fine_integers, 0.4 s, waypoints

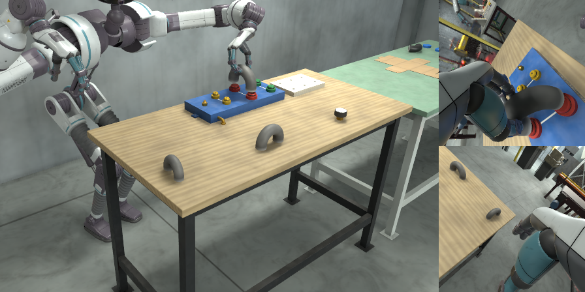R 460 -518 1129, 0 0 -100, 100 0 0, 119, tips 21 -14 152, 30 130 154, 6 130 155. L 682 236 1013, 41 -13 -90, 28 96 -1, 40, tips 22 -28 153, 34 -90 155, 9 -88 154. Base. Camera 1589 -1395 1640, -47 74 -48, 84 54 2
46039,-51790,112860,22213,22215,-2,11900,2126,-1355,15192,2996,12957,15361,573,13025,15452,68166,23595,101307,3789,26787,-1008,4036,2213,-2833,15320,3444,-8988,15485,877,-8830,15432,0,0,0

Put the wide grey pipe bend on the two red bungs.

46054,-51868,112905,22210,22211,2,11900,2124,-1353,15192,2996,12954,15362,572,13023,15453,67968,24390,101196,3871,26850,-953,2576,2432,-6148,14295,3232,-7225,15047,846,-7403,14930,7,-40,0
